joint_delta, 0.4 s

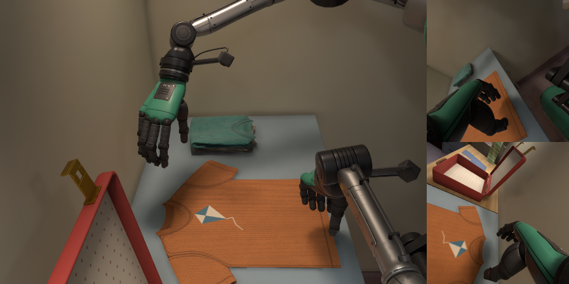R joints -65 137 55 71 144 -50 -61, 605 -209 155, 0 0 -100, 41 91 0, 78, tips 15 0 125, 21 93 126, 4 94 125, -12 94 122, -28 95 107. L joints 67 31 -82 119 70 -58 -10, 311 -83 69, -1 -1 -100, 6 100 -1, 47, tips 15 -17 124, 21 -78 125, 4 -81 125, -12 -80 121, -28 -82 109. Torso joints 242. Base. Camera 499 539 630, 3 -85 -53, -100 0 -5

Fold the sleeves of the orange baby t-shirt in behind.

R500499500500500499499500t500500500i500500500m500499500r500500500l500500500 L499500499501497500503503t500503500i500499500m500501500r500500500l500500500 B500500500
